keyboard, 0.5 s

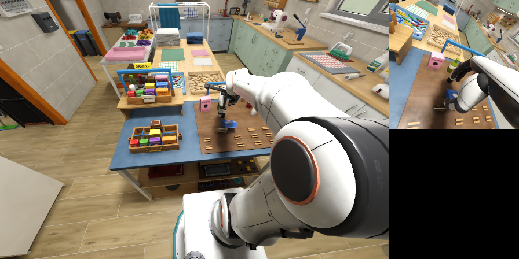R 155 503 585, -8 100 4, 26 -2 96, 72, tips 21 20 177, 34 114 178, 9 114 178, -14 57 94, -30 55 85. Base. Camera 686, 0 76 65, 100 0 0

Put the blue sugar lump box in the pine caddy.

> d18 f11 s8 i2 e19 j5 z12
